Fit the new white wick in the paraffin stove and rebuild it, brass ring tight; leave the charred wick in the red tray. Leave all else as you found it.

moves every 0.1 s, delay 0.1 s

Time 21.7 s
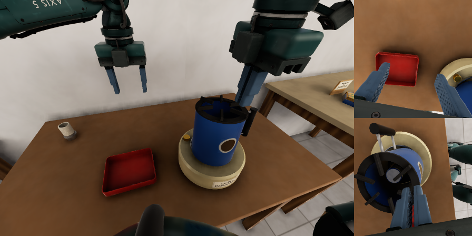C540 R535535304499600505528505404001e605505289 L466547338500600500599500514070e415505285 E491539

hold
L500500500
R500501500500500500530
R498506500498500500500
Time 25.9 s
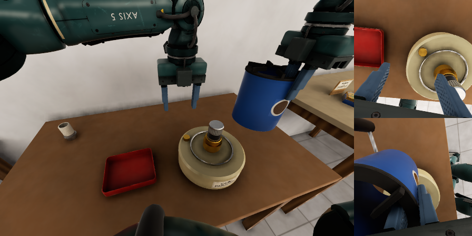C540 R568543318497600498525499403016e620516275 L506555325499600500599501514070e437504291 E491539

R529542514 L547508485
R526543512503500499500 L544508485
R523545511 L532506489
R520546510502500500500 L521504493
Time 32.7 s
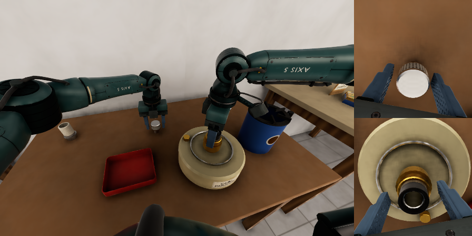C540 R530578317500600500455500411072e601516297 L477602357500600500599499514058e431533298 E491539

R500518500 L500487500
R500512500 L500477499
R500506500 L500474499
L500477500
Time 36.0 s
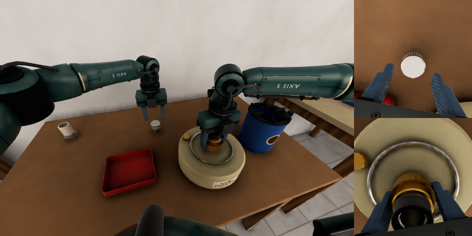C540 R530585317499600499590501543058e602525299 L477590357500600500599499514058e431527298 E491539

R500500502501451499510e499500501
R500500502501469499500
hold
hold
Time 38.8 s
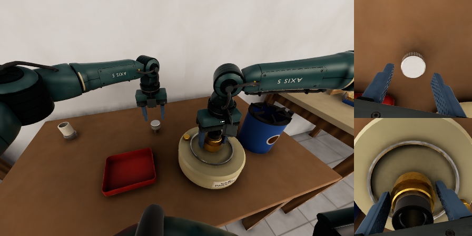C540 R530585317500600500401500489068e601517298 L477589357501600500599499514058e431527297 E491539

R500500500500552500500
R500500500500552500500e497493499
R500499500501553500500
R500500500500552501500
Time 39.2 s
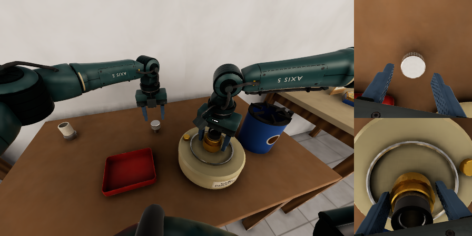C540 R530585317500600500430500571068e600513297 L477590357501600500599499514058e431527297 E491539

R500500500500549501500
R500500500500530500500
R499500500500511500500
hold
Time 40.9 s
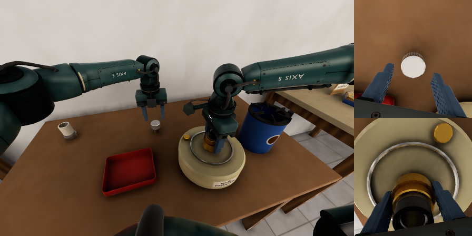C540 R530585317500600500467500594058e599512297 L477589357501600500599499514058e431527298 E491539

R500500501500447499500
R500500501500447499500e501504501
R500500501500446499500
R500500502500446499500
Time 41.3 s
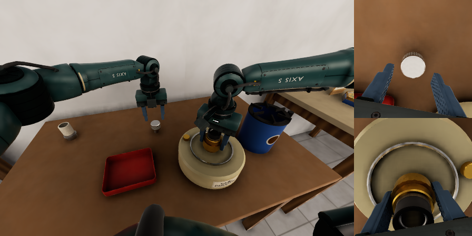C540 R530585317499600500406499534058e601515297 L477590357500600500599499514058e431527297 E491539

R500500502500447499500
R500500502500447499500e499504502
R500500501500446499500
R500500501500447498500
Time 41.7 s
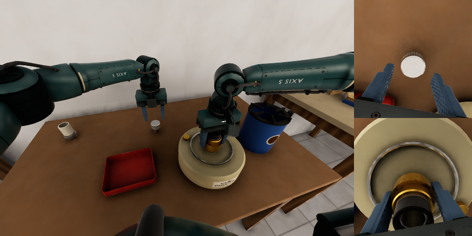C540 R530585317499600500406499465058e601517298 L477589357500600500599499514058e431527298 E491539

R500500501501447498500e499502502
R500500502501447499500
R500500502501447499500
R500500501501447499500
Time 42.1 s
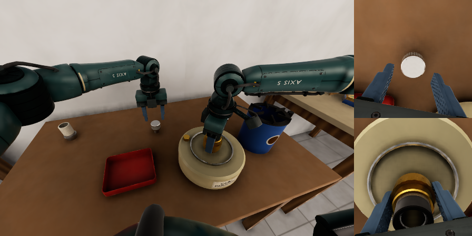C540 R530585317499600499460499408058e601520298 L477590357501600500599499514058e431527297 E491539

R500500501501447499500e501501500
R500500501501447499500
R500500501501447500500
R500500501501448500500
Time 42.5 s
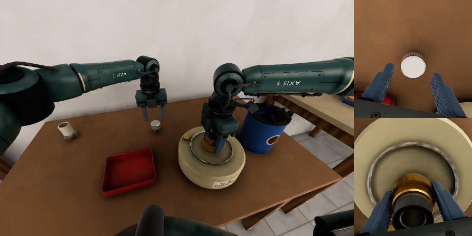C540 R530585317500600499538499408058e601521299 L477590357500600500599499514058e431527297 E491539

R500500501501448500500e501503500
R500500501501448500500
R500500501500448500500
R500500501500448500500e500501500
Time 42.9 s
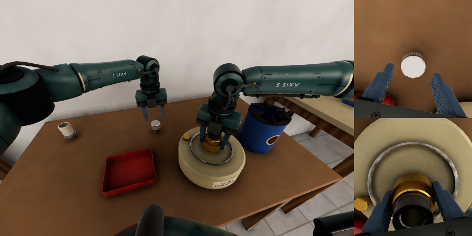C540 R530585317500600500593500462058e602523299 L477590357501600500599499514058e431527297 E491539

R500500501500447500500
R500500501500447499500
R500500501500447499500
R500500501500448499500
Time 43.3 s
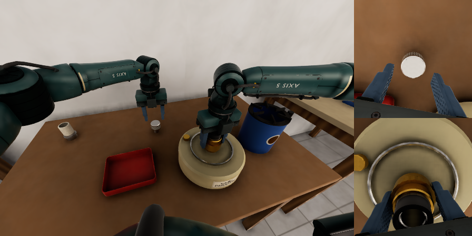C540 R530585317499600500587501549058e602525299 L477590357500600500599499514058e431527297 E491539

R500500501500452499510e499501501
R500500501500470499500
R500500501500489499500
hold
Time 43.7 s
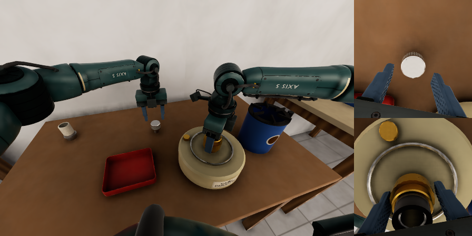C540 R530585317500600500548500588067e602526299 L477590357501600500599499514058e431527297 E491539

R500500499500504500500
R500500499500523500500
R501500500501542500500
R500500500501551500500e500495499
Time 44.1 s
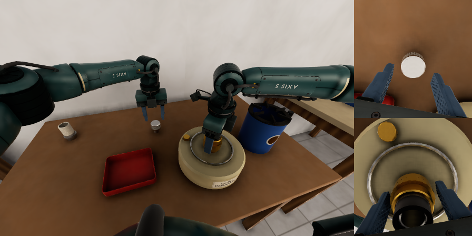C540 R530585317500600500566500575068e602526299 L477590357501600500599499514058e431527297 E491539

R500500500500552501500
R500500500500552501500
R500500500500553501500e500495499
R500500500500553500500
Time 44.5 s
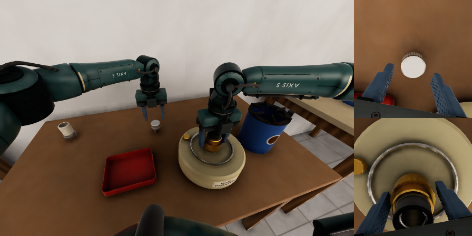C540 R530584317500600500599500515068e602524299 L477589357501600500599499514058e431527297 E491539

R500500500500553500500
R500500500500552501500e499496499
R500500500501552501500
R500500500501552500500
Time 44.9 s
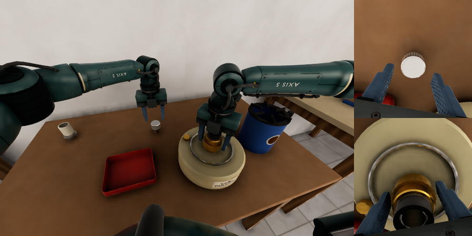C540 R530585317500600500579500439068e602522299 L477590357500600500599499514058e431527297 E491539

R500500500500552500500e500494499
R500500500500553501500
R500500500500553501500
R500500500500552500500
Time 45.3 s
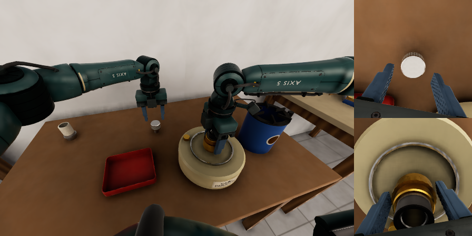C540 R530585317500600500511500401068e601520298 L477590357501600500599499514058e431527297 E491539

R500500500500553500500e499493499
R500500500501553501500
R500500500501552501500
R500500500500553500500
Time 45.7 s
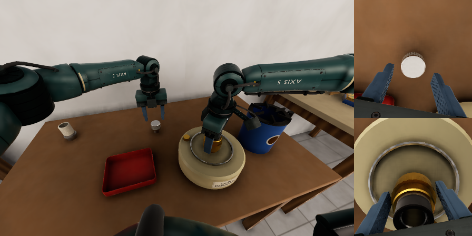C540 R530585317500600500437500423068e601518298 L477590357501600500599499514058e431527297 E491539

R500500500500553500500e498493499
R500500500500552500500
R500500500500552501500
R500500500500553501500e499493498
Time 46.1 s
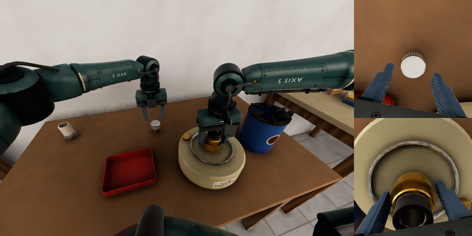C540 R530585317500600500400500492068e600516298 L477590357501600500599499514058e431527297 E491539

R500500500500552500500
R500499500500552500500
R500500500501553501500
R500500500501553500500e498492498
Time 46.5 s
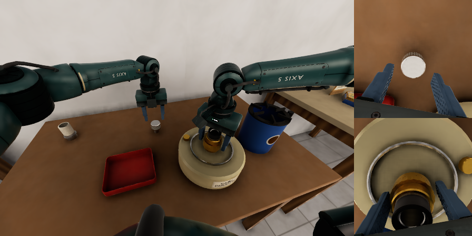C540 R530585317500600500425500566068e600514297 L477590357501600500599499514058e431527297 E491539

R500500500500549500500
R499500500500530500500
hold
hold
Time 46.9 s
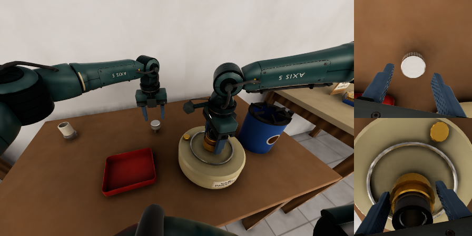C540 R530584317500600500482500598068e599511297 L477589357501600500599499514058e431527297 E491539

R500500500500500500460
R500500500500500500460
R500500500500500500460
R500500501500500501460
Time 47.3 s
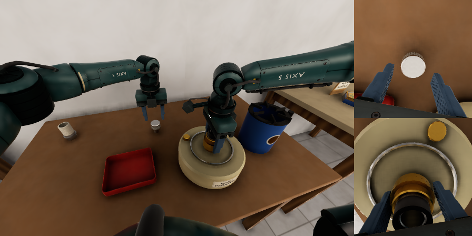C540 R530584317500600500483500599058e599511297 L477589357501600500599499514058e431527297 E491539

R500500501500500501490
R500500501500500500490
R500500501500500500490
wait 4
R500500501500478500500
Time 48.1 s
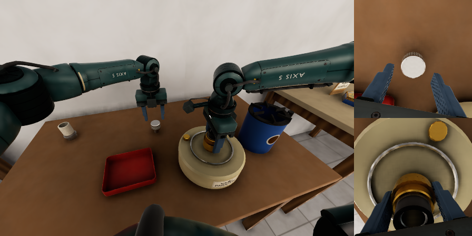C540 R530584317500600500483500599058e599511297 L477589357501600500599499514058e431527297 E491539

R500500501500455500500
R500500501500447499500e500504502
R500500501500447499500
R500500501500447499500
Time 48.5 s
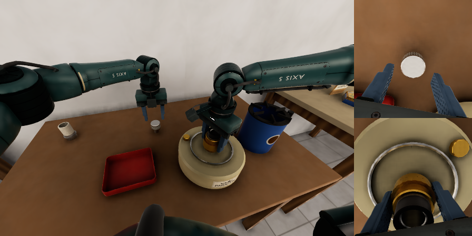C540 R530584317500600500435500576058e600513297 L477589357501600500599499514058e431527297 E491539

R500500501500446499500
R500500501500447499500e501504501
R500500501500447499500
R500500501500446498500
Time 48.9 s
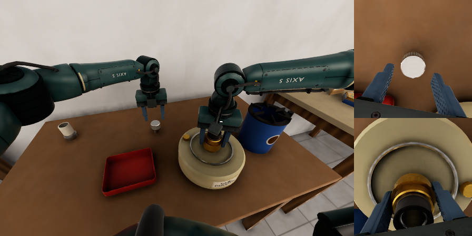C540 R530584317499600500400499498058e601517297 L477590357500600500599499514058e431527297 E491539

R500500501500446498500e499503502
R500500501500446498500
R500500501501446498500
R500500501501447499500
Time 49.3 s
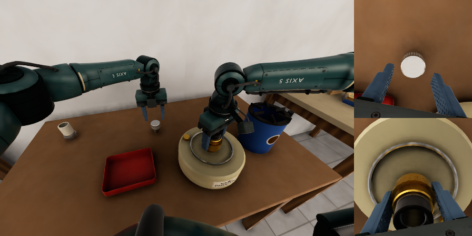C540 R530584317499600499426499433058e601518298 L477589357500600500599499514058e431527297 E491539

R500500501501447499500e500502501
R500500501501447499500
R500500501501447499500
R500500501501447499500
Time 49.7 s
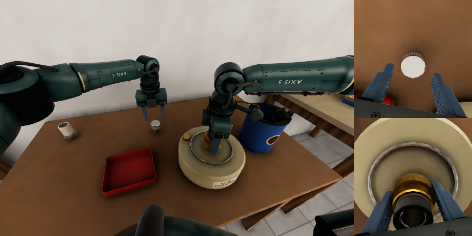C540 R530584317499600499497499400058e602520298 L477590357501600500599499514058e431527297 E491539

R500500501501447500500e500501500
R500500501501447500500
R500500501501447500500
R500500500501447500500
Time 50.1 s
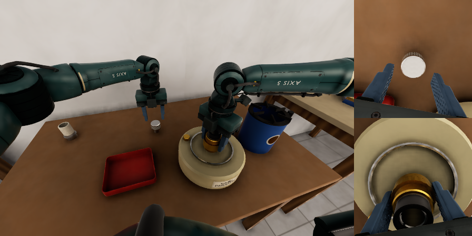C540 R530584317500600499570500429058e602522299 L477590357501600500599499514058e431527297 E491539

R500500500501448500500e500502500
R500500500500447500500
R500500500500447500500
R500500500500448499500
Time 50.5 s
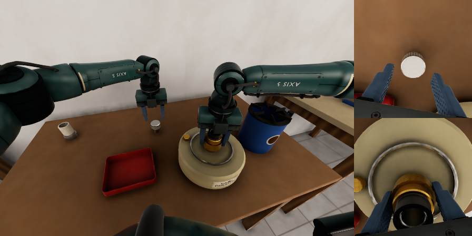C540 R530584317500600500600500501058e602524299 L477590357501600500599499514058e431527297 E491539

R500500500500448499500e499501501
R501500500500447499500
R501500500500451499510
R501500500500470499500
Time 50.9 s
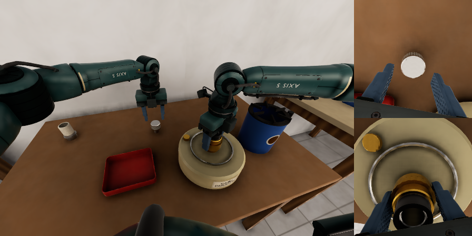C540 R530584317499600500568501573058e602525299 L477590357501600500599499514058e431527297 E491539

hold
hold
R500500500500503500500
R500500500500522500500
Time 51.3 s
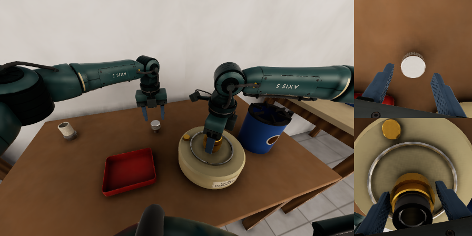C540 R530584317500600500547500588068e602526299 L477590357501600500599499514058e431527297 E491539

R500500500500542500500e500494499
R500500500500551500500
R499500500501553500500
R500500500501553501500
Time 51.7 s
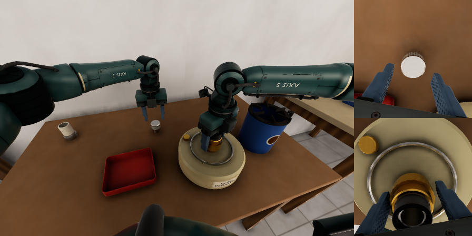C540 R530584317500600500585500553068e602525299 L477590357501600500599499514058e431527297 E491539

R500500500500552501500e499495499
R500500500500553501500
R500500500500553500500
R500500500500552500500
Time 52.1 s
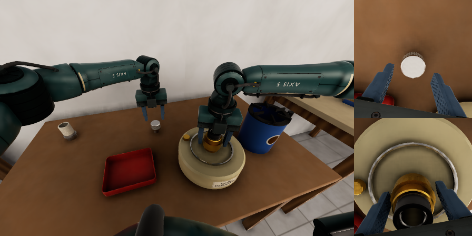C540 R530584317500600500597500475068e602523299 L477590357501600500599499514058e431527297 E491539

R500499500500552501500e498494499
R500499500501553501500
R500500500501553500500
R500500500500553500500e500495499
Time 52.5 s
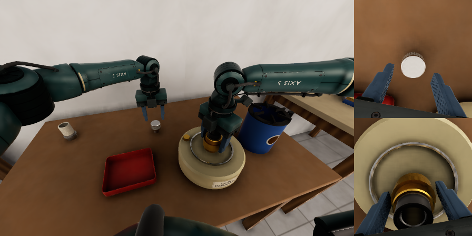C540 R530584317500600500541500409068e602521299 L477590357501600500599499514058e431527297 E491539

R500500500500553501500
R500500500500553501500
R500500500500553501500e498494499
R500500500500552500500
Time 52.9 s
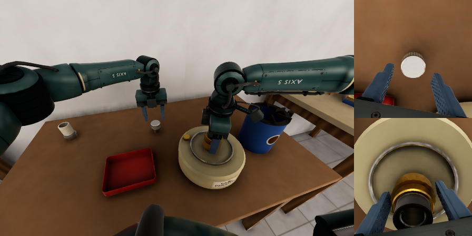C540 R530584317500600500462500407068e601519298 L477590357501600500599499514058e431527297 E491539

R500500500500552500500
R500500500501552500500
R500500500501553500500e498493499
R499500500500553501500
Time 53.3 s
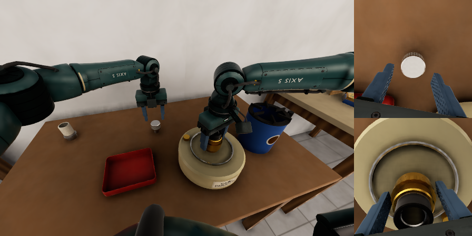C540 R530584317500600500412500453068e601518298 L477590357500600500599499514058e431527297 E491539

R500500500500553501500
R500500500500553500500e498493499
R500500500500552500500
R500500500500552500500
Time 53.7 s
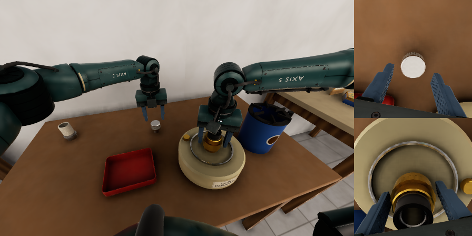C540 R530584317500600500405500531068e600515297 L477590357500600500599499514058e431527297 E491539

R500500500500552501500e498493498
R500500500501553501500
R500500500501550500500
R500500500500530500500
